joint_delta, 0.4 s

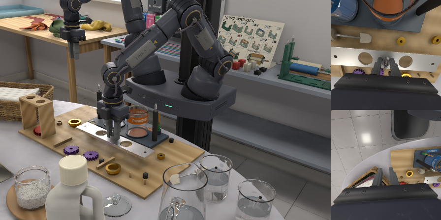R joints 5 -3 -11 114 -22 65 -7, 326 -352 972, 0 0 -100, 0 100 0, 19. L joints -15 53 2 86 -28 50 36, 518 64 804, 0 1 -100, 0 100 1, 24. Torso joints 461. Base. Camera 1292 821 1385, -75 -52 -41, -59 81 5

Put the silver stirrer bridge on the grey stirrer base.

L441378522523537616518477 B500500500
